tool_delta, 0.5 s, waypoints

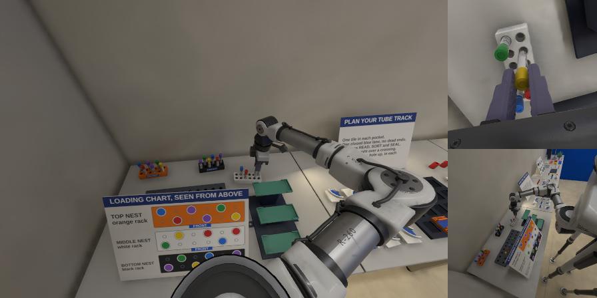R 155 549 482, -2 100 0, -1 0 -100, 15. Base. Camera 1465, 0 67 74, 100 0 0

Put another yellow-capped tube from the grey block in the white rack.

R498501533500500500496 B500500500
